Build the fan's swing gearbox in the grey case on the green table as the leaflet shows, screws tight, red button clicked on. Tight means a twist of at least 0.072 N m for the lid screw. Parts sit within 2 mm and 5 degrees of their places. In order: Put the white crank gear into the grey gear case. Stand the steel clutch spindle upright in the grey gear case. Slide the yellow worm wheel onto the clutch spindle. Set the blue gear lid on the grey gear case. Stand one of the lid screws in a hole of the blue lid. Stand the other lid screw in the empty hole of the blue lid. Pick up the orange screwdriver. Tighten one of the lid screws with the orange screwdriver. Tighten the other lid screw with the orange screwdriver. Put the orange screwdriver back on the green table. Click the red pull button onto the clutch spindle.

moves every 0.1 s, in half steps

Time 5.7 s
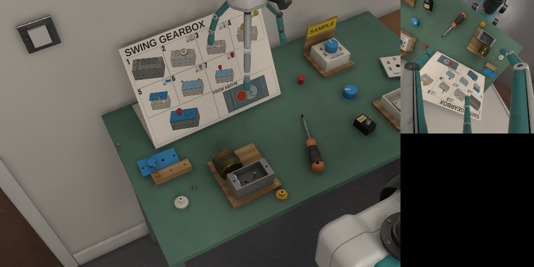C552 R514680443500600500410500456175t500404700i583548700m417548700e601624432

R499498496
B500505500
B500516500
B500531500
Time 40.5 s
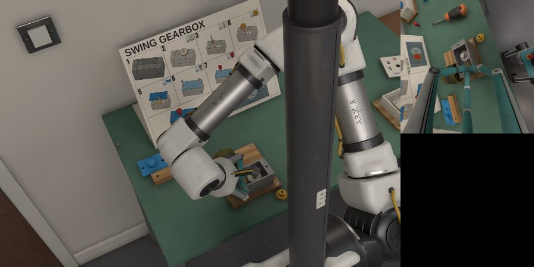C552 R507743400528585544460552425001t500492699i505503699m493504699e547637412

R515484522466500522500
R516484524464500523500
R518486525462500523500
R518488525463500525500
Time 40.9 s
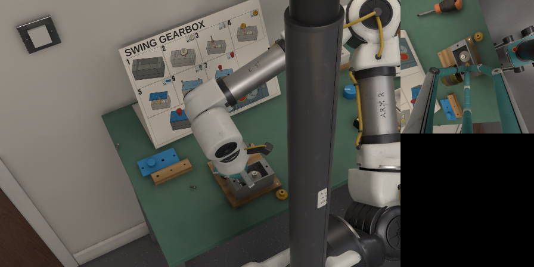C552 R509742403517595525454530416001t500492699i505503699m493504699e569643421

R517490526465500525500
R516492524468500521500
R512494521471500520500
R511496517476500516500
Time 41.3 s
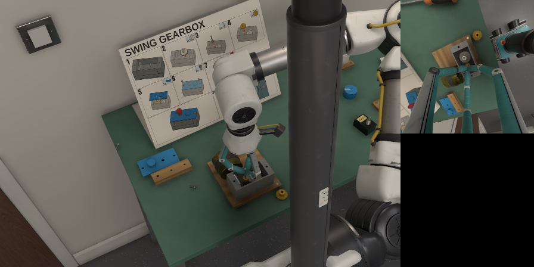C552 R511741406505600507452509413001t500492699i505503699m493504699e589654426

R507498512483500511500
R504498505488500507500
hold
hold
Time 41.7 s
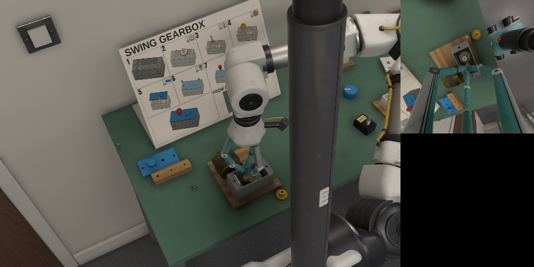C552 R512741406500600500452501412001t500492699i505503699m493504699e597659427

R499498498
hold
hold
hold
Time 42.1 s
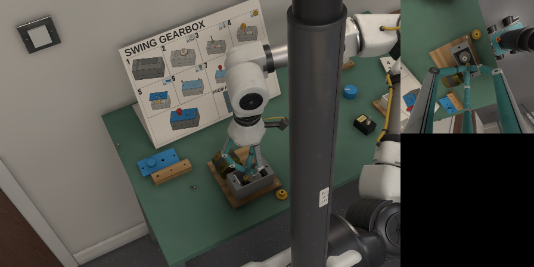C552 R512741407500600500452500412001t500492699i505503699m493504699e597659427

hold
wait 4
R500498496503488501500
R500498494504476500500
R501498491507464502500
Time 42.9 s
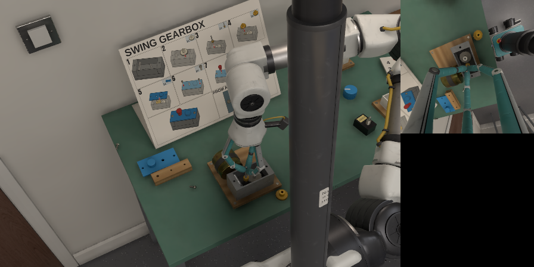C552 R512741406500600502458502409001t500492699i505503699m493504699e597660427

R498498490509462501500e502500499
R499500492507468502500e506500498
R500504494506476500500
R500506496
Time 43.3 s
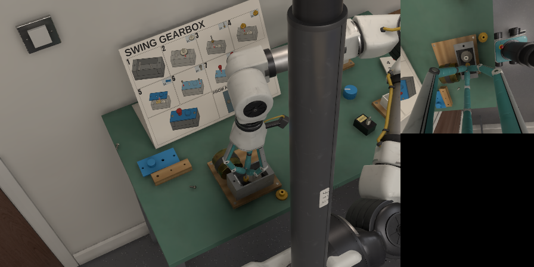C552 R512742406499600506475505403001t500492699i505503699m493504699e597659427

R500508496i491496496m508495497
R499510496
R499510496
hold
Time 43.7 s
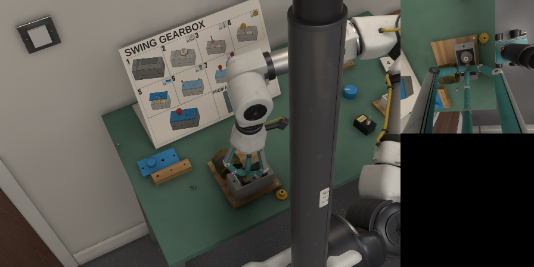C552 R512743406499600506476505403001t500492699i505503699m493504699e596659427

hold
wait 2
Rt500503499i496498499m504498499
Rt500499500i500500501m500500501
Ri501500500m499500500
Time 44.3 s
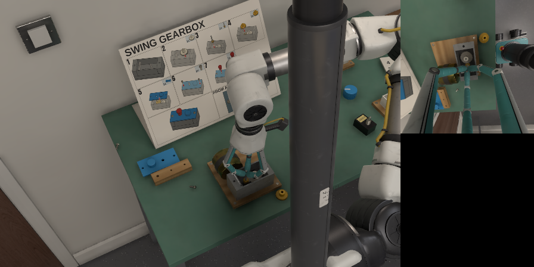C552 R512744406499600506476505403003t500492699i506504700m492504700e596660427

Rt500498500i501501499m499501499
Rt500498500i502501499m498501499
Rt500497500i502502500m498501500
Rt500493500i508504500m494504500
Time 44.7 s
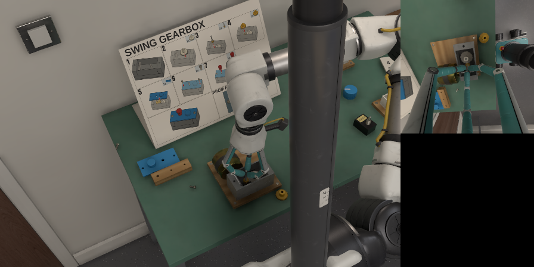C552 R512744406499600506476505403008t500489699i508505699m490505699e596660427

hold
hold
hold
hold
R499496498
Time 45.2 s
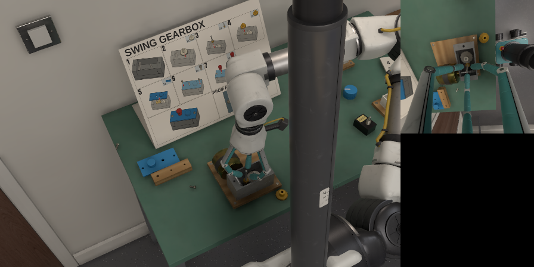C552 R512744406499600506476506403021t500483699i515508699m485509699e596660427

R499482498
R501458497
R507448495500490500500
R514454492500472500500
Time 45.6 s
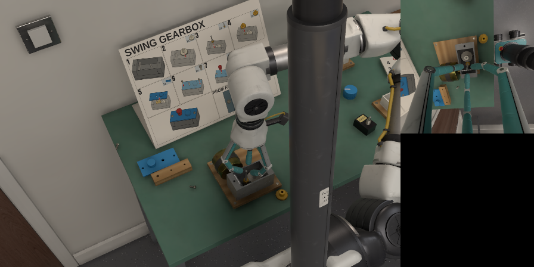C552 R512738406499600506479505402021t500483699i515508699m485509699e597658426

R522470491498448501500
R531488490497424499500e548530496
R538498487497408497500
R544504485499396496500
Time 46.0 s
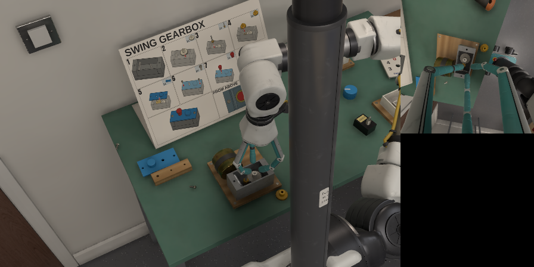C552 R517736404497600504519504402021t500483699i515508699m485509699e604662425

R545506484499392496500
R546506486499388496500e554544494
R546506486499388496500
R545508484499388496500
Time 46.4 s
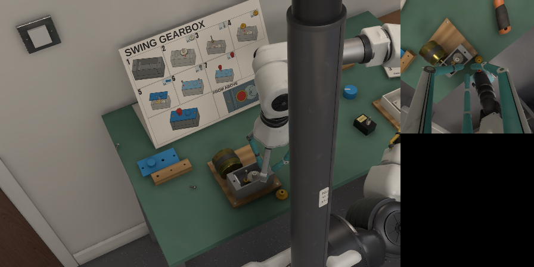C552 R525737402497600501572503431021t500483699i515508699m485509699e611668425

R544510485500390496500
R538514487500392496500e538538494
R532516489500406496500e529530493
R528522489501426497500
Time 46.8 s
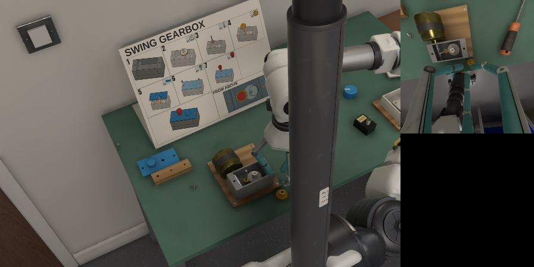C552 R531740401499600500598501481021t500483699i515508699m485509699e616674424

R522534489499448498500
R516554492
R510564494
R505564496
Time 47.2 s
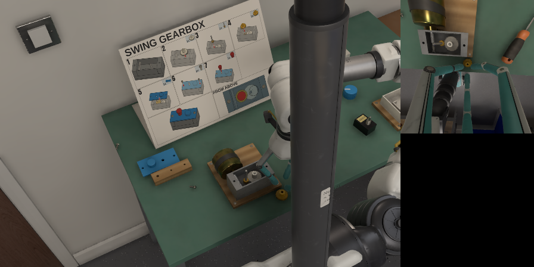C552 R534748400500600500600500498021t500483699i515508699m485509699e619679424

R501550497
R499532498
R499516498
hold
